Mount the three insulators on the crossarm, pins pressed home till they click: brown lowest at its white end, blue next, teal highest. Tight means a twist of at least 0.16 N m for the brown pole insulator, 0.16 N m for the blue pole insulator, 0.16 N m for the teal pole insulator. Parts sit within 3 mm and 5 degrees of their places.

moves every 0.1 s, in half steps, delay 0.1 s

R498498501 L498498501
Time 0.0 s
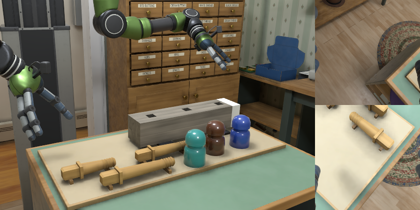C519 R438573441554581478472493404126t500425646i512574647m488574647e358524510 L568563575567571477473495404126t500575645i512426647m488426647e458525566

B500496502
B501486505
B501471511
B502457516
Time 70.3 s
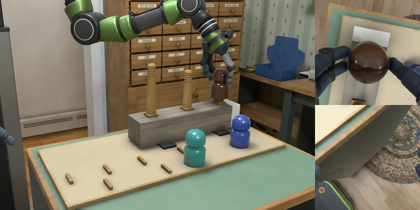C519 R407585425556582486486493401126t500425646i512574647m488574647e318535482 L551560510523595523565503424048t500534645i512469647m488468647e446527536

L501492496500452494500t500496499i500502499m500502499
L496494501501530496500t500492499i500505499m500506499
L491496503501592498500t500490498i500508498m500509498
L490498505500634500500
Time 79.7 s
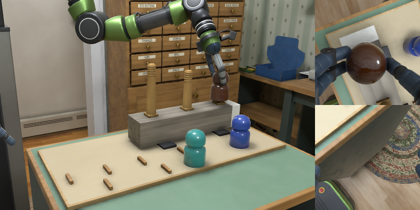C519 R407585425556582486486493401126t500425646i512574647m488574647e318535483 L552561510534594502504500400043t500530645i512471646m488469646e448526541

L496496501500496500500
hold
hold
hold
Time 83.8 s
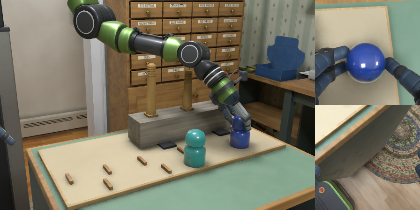C519 R407585425556582486486493401126t500425646i512574647m488574647e318535483 L561585474552584518533500406044t500530645i512469646m488468646e452520522

hold
L496498501
L496482501
L496458501
L495428503
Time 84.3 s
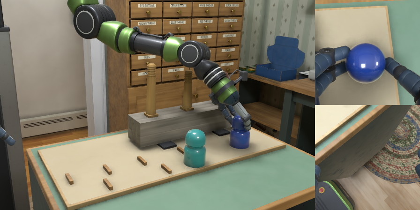C519 R407585425556582486486493401126t500425646i512574647m488574647e318535483 L561585474551584518533500406043t500529644i512469646m488468646e452520522

L490398505500496500500
L473374515500488500500
L456358522500480500500
L438350532500470500500
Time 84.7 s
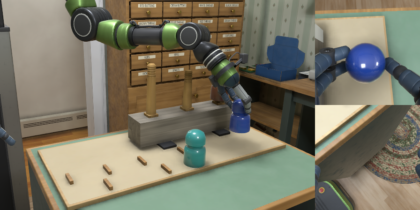C519 R407585425556582486486493401126t500425646i512574647m488574647e318535483 L559570475551584519536500407043t500529644i512469646m488468646e450522523

L428348537500464500500
L421348541500460500500
L418348542500458500500
L413350545500456500500
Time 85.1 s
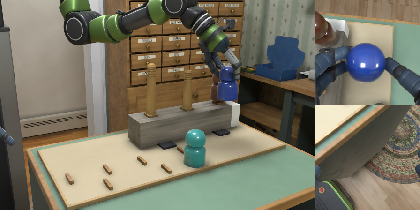C519 R407585425556582486486493401126t500425646i512574647m488574647e318535483 L549548480547584527551499414043t500529644i512469646m488468646e444525524

L409360548502454501500
L399394553502448501500
L394436556502444501500
L406484549500450500500
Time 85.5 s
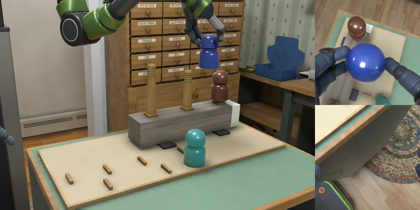C519 R407585425556582486486493401126t500425646i512574647m488574647e318535483 L535528488539584538570500429043t500529644i512469646m488468646e441526523

L427514537500462500500
L456522522
L476516512502488501500
hold
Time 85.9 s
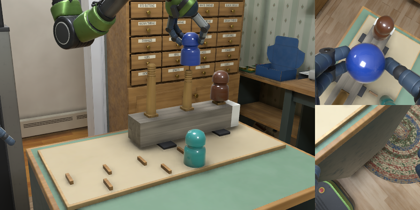C519 R407585425556582486486493401126t500425646i512574647m488574647e318535483 L525530494531584544582499443043t500529644i512469646m488468646e436528524

hold
hold
hold
hold
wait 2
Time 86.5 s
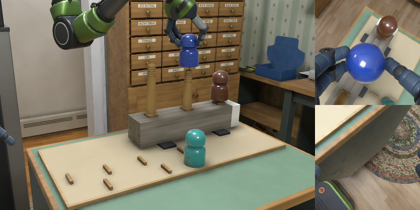C519 R407585425556582486486493401126t500425646i512574647m488574647e318535483 L524530494530584545583500445043t500529644i512469646m488468646e435529524

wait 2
L498506501
L499516504
L499532504
L499546504
L498556501
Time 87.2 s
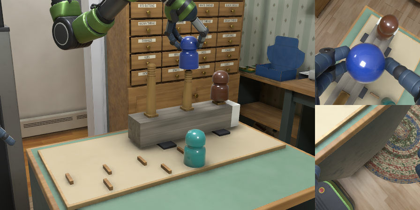C519 R407585425556582486486493401126t500425646i512574647m488574647e318535483 L524533494530584545583500445043t500529644i512469646m488468646e434529525

L498558501
L498552501
L498542501
L498532501
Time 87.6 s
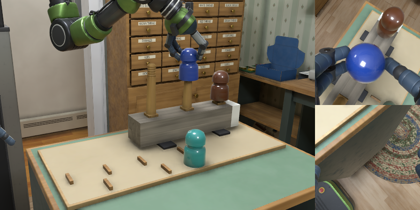C519 R407585425556582486486493401126t500425646i512574647m488574647e318535483 L525542494530584546583500445043t500529644i512469646m488468646e431531527

L496524501
L496520501
L496518501
L496514501
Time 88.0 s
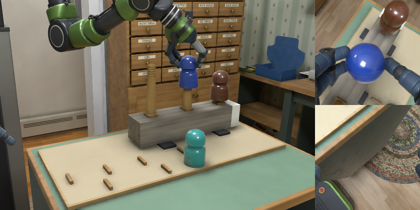C519 R407585425556582486486493401126t500425646i512574647m488574647e318535483 L525547494530584545583500445043t500529644i512469646m488468646e430531528

L498510499
hold
hold
L498504501
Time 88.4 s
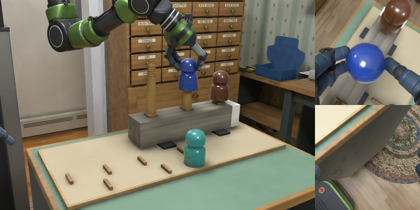C519 R407585425556581486486493401126t500425646i512574647m488574647e318535483 L524548494530584546583500445043t500529644i512469646m488468646e429531529

hold
L498504501
hold
L498504501500508500500t500479494i500518496m500520495
L495502503500540500500t500483496i500516497m500517496
L492500506500580500500t500485496i500514497m500515496
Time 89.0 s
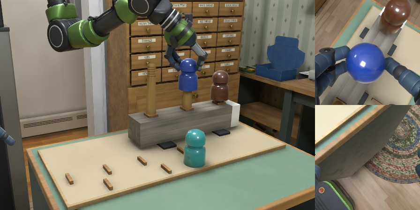C519 R407585425556581486486493401126t500425646i512574647m488574647e318535482 L524548494530584545583500444043t500529644i512469646m488468646e429532529

L489500509498612499500t500487497i500513497m500514497
L488500511498628499500t500488497i500511497m500513497
L488500511498634499500t500489498i500510498m500512498
L491500510499638498500m500511498
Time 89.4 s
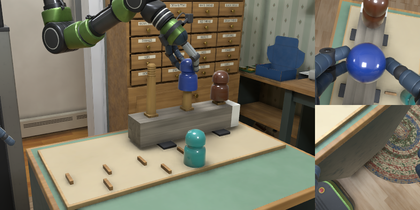C519 R407585425556581486486493401126t500425646i512574647m488574647e318535482 L524548494547584527549501413044t500530645i512470646m488469646e422535537

L493500510499640498500t500489498i500508498m500510498
L495500511497640497500i500508499m500509498
L497500512498640499500
L499502510498634499500t500492499i500506499m500507499
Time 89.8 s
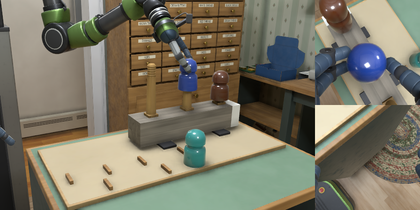C519 R407585425556581486486493401126t500425646i512574647m488574647e318535482 L523549495553584490479501402044t500531645i512470646m488469646e422535542

L498500508498598501500t500497500i500502500m500503500
L496500505498546501500t500501500i500499500m500499500
L494500498499472502500t500502500i500498500m500498500
L493502494502410501500t500503500i500497500m500497500
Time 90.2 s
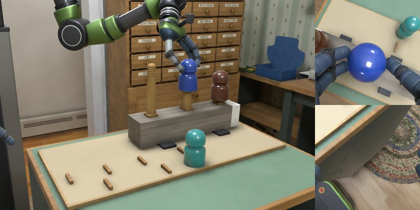C519 R407585425556582486486493401126t500425646i512574647m488574647e318535482 L523549495540584462430500428046t500532645i512469646m488468647e434532543

L491500489500366500500t500504500i500496500m500496500
L493496489498346499500
L495492490497340497500
L499492489497340495500t500497500i500503500m500503500
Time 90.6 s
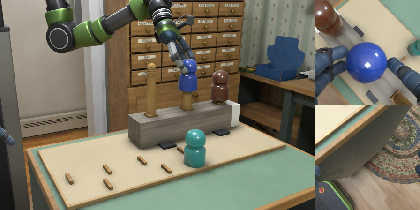C519 R407585425556581486486493401126t500425646i512574647m488574647e318535482 L523550495552585490478501402054t500536645i512465646m488465646e422535542

L504492487498340493500t500495500i500505500m500505500
L506492485498344493500
L506490487498384491500t500501500i500504500m500505500
L502490492498438493500t500498500i500501500m500501500
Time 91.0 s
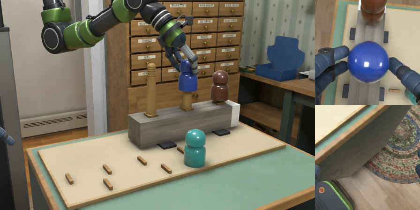C519 R407585425556582486486493401126t500425646i512574647m488574647e318535482 L524550495542585532558502419048t500534645i512468646m488468647e423534536

L496494501499516496500t500493499i500504499m500504499
L489498507501582498500t500489498i500507499m500507499
L488498511501628498500m500508498
L488498511499648498500t500489498i500509499m500509499
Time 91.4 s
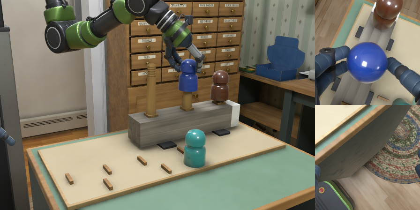C519 R407585425556582486486493401126t500425646i512574647m488574647e318535483 L524549494539584537568501427046t500532645i512469646m488469646e425534534

L492498512499656498500i500509498m500509498
L495498511497662497500
L497498510496666499500
L499496510496664499500t500491499i500507499m500507499
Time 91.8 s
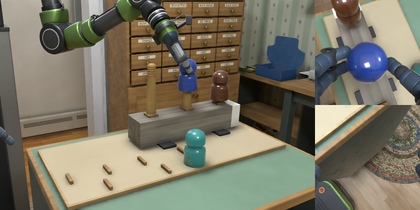C519 R407585425556581486486493401126t500425646i512574647m488574647e318535482 L523550495554584500497502400044t500531645i512471646m488470646e420535542

L500494508496628499500t500496500i500503500m500503500
L498494506496574499500t500501500i500499500m500499500
L496496501498494501500t500502500i500498500m500499500
L493496494499424502500t500503500i500497500m500497500
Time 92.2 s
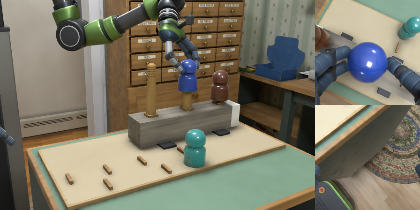C519 R407585425556582486486493401126t500425646i512574647m488574647e318535482 L523550495541584463432501427046t500532645i512470647m488469647e433532543

L492496491500374500500t500504500i500496500m500496500
L493496489500350500500t500505500i500495500m500495500
L495494488499342498500t500503500
L500494487497340495500t500498500i500502500m500502500
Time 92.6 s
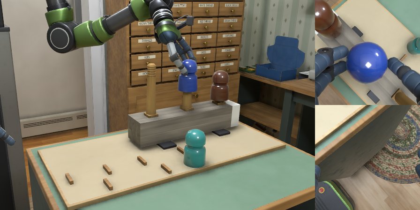C519 R407585425556581486486493401126t500425646i512574647m488574647e318535483 L523550495551585488475501403054t500536645i512466647m488465647e423535542

L504492487498340493500t500495500i500505500m500505500
L508492488498340493500
L508488488498374491500t500499500i500505500m500505500
L503490490498424491500t500498500i500501500m500501500
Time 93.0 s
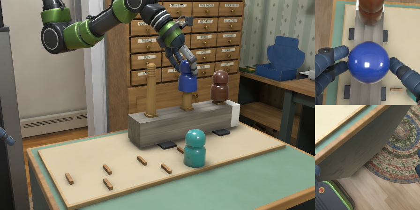C519 R407585425556582486486493401126t500425646i512574647m488574647e318535482 L524551495543585531555503417050t500534645i512468647m488467647e423534536

L497492497500500494500t500494499i500504499m500503499
L490496505499572498500t500490498i500506498m500507498
L488498511500620500500t500490498i500507498
L488498513498646499500t500489497i500509498m500509498
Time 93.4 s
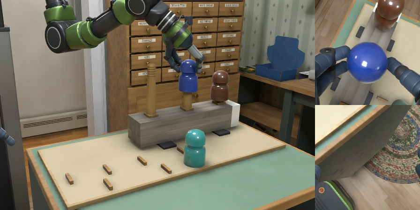C519 R407585425556582486486493401126t500425646i512574647m488574647e318535483 L524550494538584539570501429046t500532645i512470646m488469646e425533533

L492496512499656498500t500489498
L495496511497662497500m500508499
L497496510497664497500
L500496508497666497500t500490498
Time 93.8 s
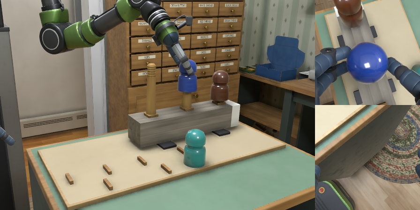C519 R407585425556581486486493401126t500425646i512574647m488574647e318535483 L523550495553585502501502400044t500531645i512471646m488470646e419535542

L500494508496636499500t500495499i500504499m500504499
Lt500501500i500501500m500501500
Lt500502500i500499500m500499500
L496494501498514499500t500503500i500497500m500497500
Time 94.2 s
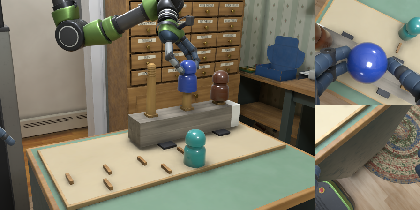C519 R407585425556582486486493401126t500425646i512574647m488574647e318535482 L523550495541584464433501426046t500532645i512470646m488469646e432533543

Lt500504500i500496500m500496500
L496496501i500496500m500496500
hold
Li500497500
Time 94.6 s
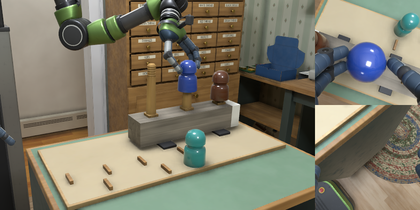C519 R407585425556581486486493401126t500425646i512574647m488574647e318535482 L523550495539584461429500430053t500536645i512467646m488466646e434532543

Lt500501500
Lm500499500
L496498501500488500500
L495498496499446502500m500499500
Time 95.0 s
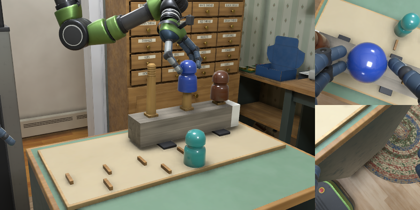C519 R407585425556582486486493401126t500425646i512574647m488574647e318535482 L523550495539584461429500430056t500537645i512464646m488464646e434532543

L493500494501400502500
L493498489500362500500
L493496488500346500500i500499500
L495492488499340496500
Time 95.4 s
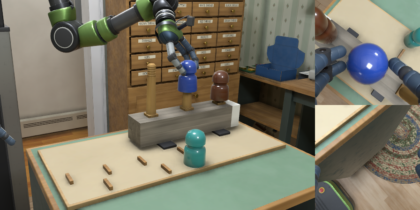C519 R407585425556582486486493401126t500425646i512574647m488574647e318535482 L524551495549585480461501408057t500537645i512464646m488464646e425534543

L500492487497342495500t500496500i500504500m500504500
L504492487498340493500t500495500m500505500
L506492487498348491500i500505500
L505490489498388491500t500495500i500505500m500505500
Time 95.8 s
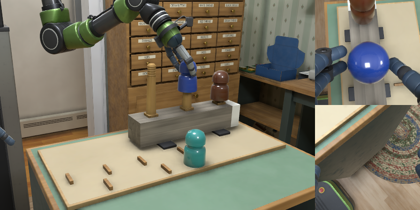C519 R407585425556581486486493401126t500425646i512574647m488574647e318535482 L523551495546585524542503409052t500535645i512466646m488466646e421535538

L502490492498444491500t500499500i500501500m500501500
L496494499499522496500t500496500i500503500m500504500
L489496507501588498500t500492498i500506499m500508498
L488498511500630500500t500490498i500508499m500509498
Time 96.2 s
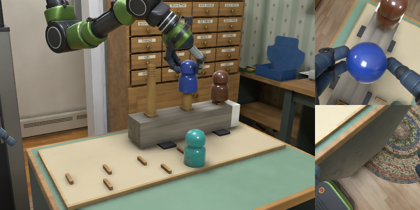C519 R407585425556582486486493401126t500425646i512574647m488574647e318535483 L524550494535584541576500435047t500532645i512468646m488467647e426533532

L490498514498648499500
L493496510497656497500t500489498i500508499m500508499
L497496510497662497500
L500496508497664497500
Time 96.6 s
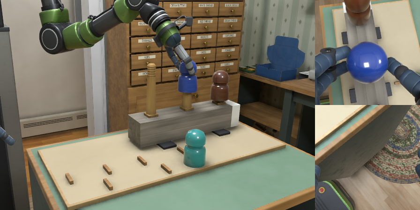C519 R407585425556581486486493401126t500425646i512574647m488574647e318535483 L523551495552585510516502401045t500531645i512470646m488469646e419535541

L502496509496662499500t500492499i500506499m500507499
L500494508494622498500t500497500i500503500m500503500
L498494506496566501500t500501500i500499500m500499500
L496496499498486501500t500502500i500498500m500498500
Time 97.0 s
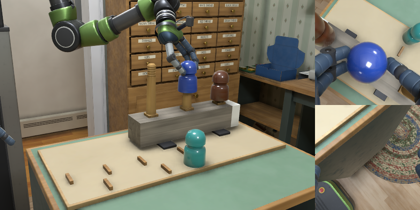C519 R407585425556581486486493401126t500425646i512574647m488574647e318535482 L523551495543584468439501421045t500531645i512470647m488469647e430533543

L493496494499418502500t500503500i500497500m500497500
L493496489500372500500t500504500i500496500m500496500
L493494489501350498500t500504500i500495500m500496500
L497494489499342498500
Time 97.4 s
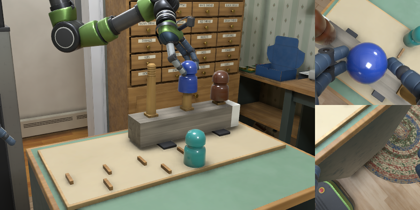C519 R407585425556582486486493401126t500425646i512574647m488574647e318535482 L524551495548585478458501409051t500534645i512467647m488466647e426534543

L502494488497342495500t500497500i500503500m500503500
L506492487498342493500t500495500i500505500m500505500
L506492487498344493500
L505490489498378491500t500501500i500505500m500505500
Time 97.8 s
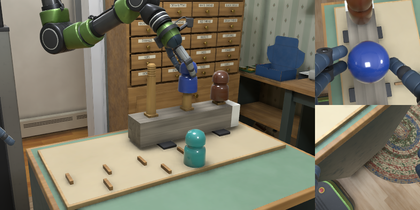C519 R407585425556581486486493401126t500425646i512574647m488574647e318535482 L524552495547585522539503408051t500535645i512466647m488466647e421535539

L502490492498430491500t500498499i500502499m500502499
L496492499500508494500t500493499i500505499m500505499
L490496505501576498500t500489498i500507498m500507498
L489496509500624500500m500508498
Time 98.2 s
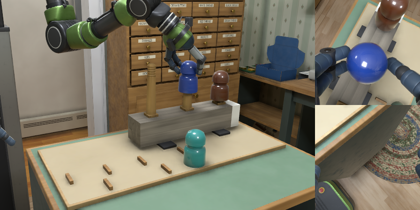C519 R407585425556582486486493401126t500425646i512574647m488574647e318535483 L524551494534584542577500436047t500532645i512469647m488468647e426533532

L488496511500646500500t500489498i500509498m500509498
L492496512499656498500
L495496511497660497500
L497496510496664499500
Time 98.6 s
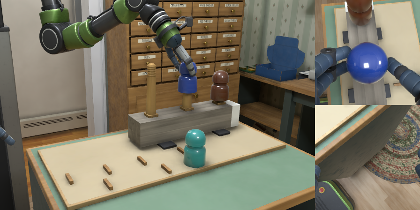C519 R407585425556581486486493401126t500425646i512574647m488574647e318535483 L523551495552585512520502402044t500531645i512471646m488469646e419535541

L499496510496664499500t500490498i500507499m500507499
L500494508494630498500t500496499i500503499m500503499
Lt500501500i500499500m500499500
L496494501498502501500t500502500i500498500m500499500
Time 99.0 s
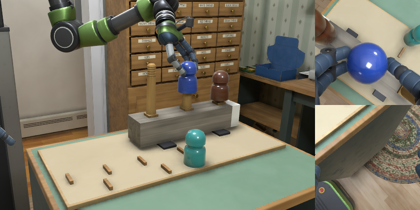C519 R407585425556581486486493401126t500425646i512574647m488574647e318535482 L523551495544584470442501419045t500531645i512470646m488469646e429533543

L493496494500430500500t500503500i500497500m500497500
L492496491502378501500t500504500i500496500m500496500
L493496489500352500500t500504500i500495500m500495500
L495494490499344498500i500496500
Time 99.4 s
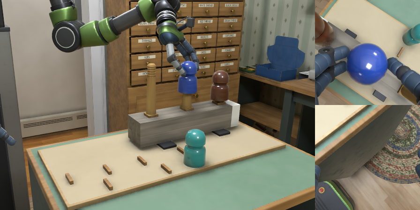C519 R407585425556582486486493401126t500425646i512574647m488574647e318535483 L524552495548585477455501411051t500535645i512467646m488466646e426534543

L500494487497342495500t500500501i500501500m500501500
L504492487498342493500t500495500i500505500m500505500
L508492486498340493500t500495500i500505500m500505500
L508490488498370491500t500495500i500505500m500505500
